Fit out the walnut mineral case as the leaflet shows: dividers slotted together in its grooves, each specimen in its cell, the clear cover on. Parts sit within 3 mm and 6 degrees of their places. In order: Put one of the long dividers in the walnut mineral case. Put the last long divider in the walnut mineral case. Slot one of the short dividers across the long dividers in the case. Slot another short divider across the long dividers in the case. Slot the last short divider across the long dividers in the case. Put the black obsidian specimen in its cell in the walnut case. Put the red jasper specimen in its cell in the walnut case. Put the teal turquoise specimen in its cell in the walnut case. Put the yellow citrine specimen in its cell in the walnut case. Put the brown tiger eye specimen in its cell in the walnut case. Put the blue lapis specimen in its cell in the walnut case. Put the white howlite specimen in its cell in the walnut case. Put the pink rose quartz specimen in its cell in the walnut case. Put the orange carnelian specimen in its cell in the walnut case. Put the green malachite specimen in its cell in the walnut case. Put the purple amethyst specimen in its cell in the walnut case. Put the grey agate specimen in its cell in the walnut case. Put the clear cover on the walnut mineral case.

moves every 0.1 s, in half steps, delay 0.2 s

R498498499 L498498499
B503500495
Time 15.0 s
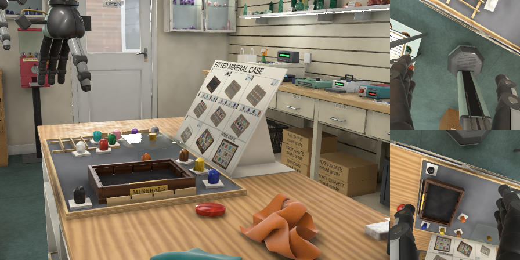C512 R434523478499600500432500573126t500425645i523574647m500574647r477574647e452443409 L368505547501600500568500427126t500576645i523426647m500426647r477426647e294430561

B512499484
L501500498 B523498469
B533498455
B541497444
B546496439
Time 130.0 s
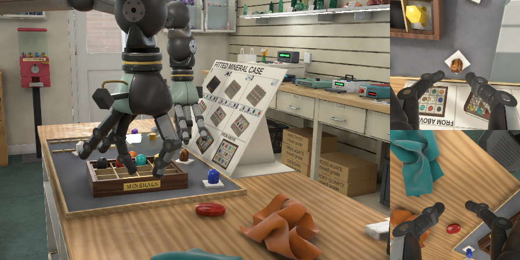C512 R480550415500600500412500548032t500474645i523603629m500524647r477603629e453457350 L493564533503600491470510595032t500525645i523397629m500476647r477397629e422471561

L499512502t500502500m500498500
L499526502
L497534500e507518490
L497534500e507518490
L497526500e506516492
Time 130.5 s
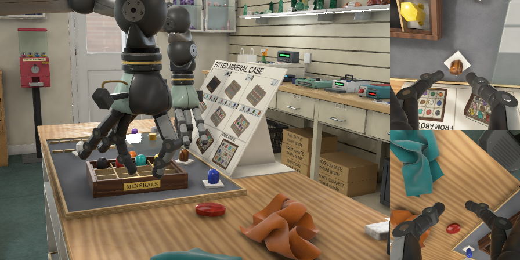C512 R480550415500600500412500548032t500474645i523603629m500524647r477603629e453457350 L493569533503600491470510595035t500527645i523397629m500474647r477397629e423474560

L496518502
L496510502
hold
L497498500
hold
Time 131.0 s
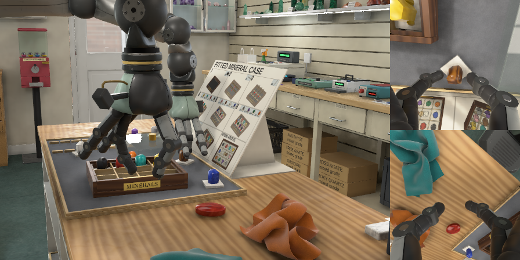C512 R480550415500600500412500548032t500474645i523603629m500524647r477603629e453457350 L493574533503600491470510595035t500527645i523397629m500474647r477397629e423476560

Lt500491500m500510500
hold
Lt500492500m500511500
Lm500508500
Lt500494500m500511499
Lt500492499m500513498
Lt500489498m500515496
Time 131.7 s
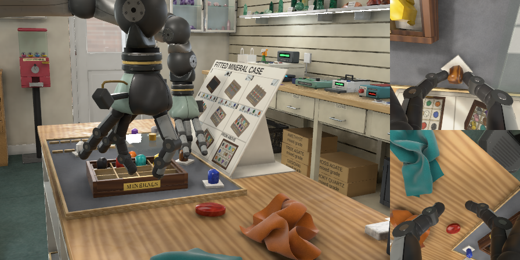C512 R480550415500600500412500548032t500474645i523603629m500524647r477603629e453457350 L493574533503600491470510595020t500521646i523397629m500483649r477397629e423476560

Lt500487496m500518493
Lt500485494m500517493
Lt500484492
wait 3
L497484500
L494466498500502500500
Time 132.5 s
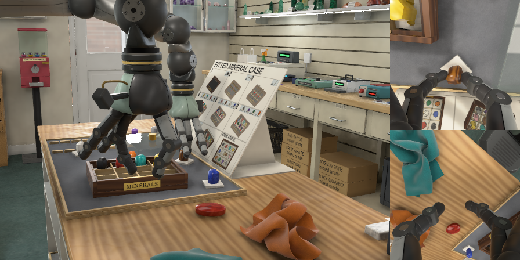C512 R480550415500600500412500548032t500474645i523603629m500524647r477603629e453457351 L493574533503600491470510595018t500518644i523397629m500481649r477397629e423476560

L485444483500510500500
L475432463500522500500
L462438438500536500500
L449454418502548501500
L444474409502556501500e506472479
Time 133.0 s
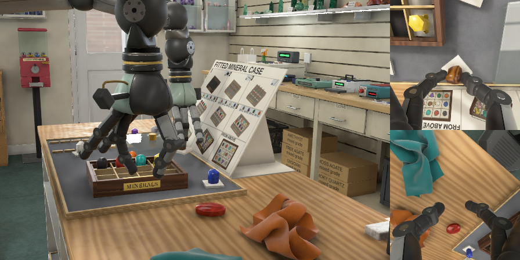C512 R480550415500600500412500548032t500474645i523603629m500524647r477603629e453457350 L490562527503600491482510598018t500517644i523397629m500481649r477397629e421467561

L444490409499558502500e511480473
L444500412499554502500e513486470
L450504421500548500500e514490468
L462516441500536500500
L477528465499522502500
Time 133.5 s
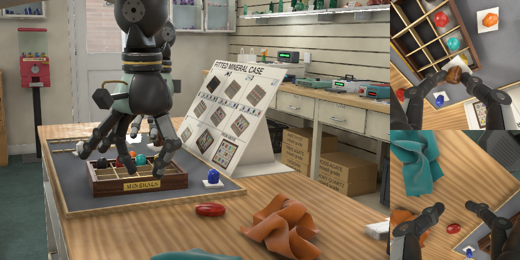C512 R480550415500600500412500548032t500474645i523603629m500524647r477603629e453457351 L476557502498600491532509594018t500517644i523397629m500481649r477397629e423462555

L488530486499510502500
L494522498
L496510502
hold
L497498500
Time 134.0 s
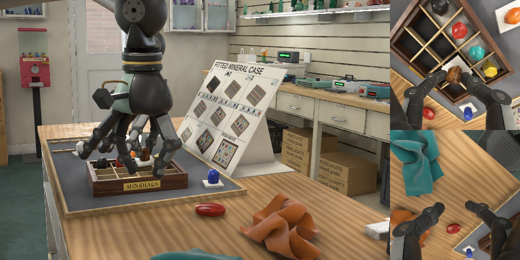C512 R480550415500600500412500548032t500474645i523603629m500524647r477603629e453457351 L471564495496600492546509588018t500517644i523397629m500481649r477397629e425465552

hold
hold
L496502502
L494506501
L496510499
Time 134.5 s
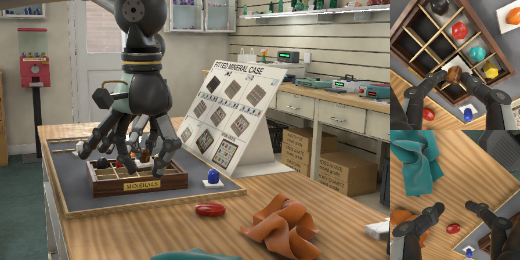C512 R480550415500600500412500548032t500474645i523603629m500524647r477603629e453457351 L471564495496600492546509589018t500517644i523397629m500481649r477397629e426465552

L496514499
L497516500
L499518502
L496518502
L496514502498500499500
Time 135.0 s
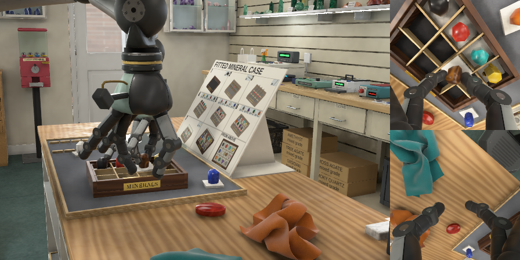C512 R480550415500600500412500548032t500474645i523603629m500524647r477603629e453457351 L471568495496600492546509589018t500517644i523397629m500481649r477397629e426468552

L497506500
hold
hold
hold
R497502500t500498500m500502500 Lt500501501m500512497
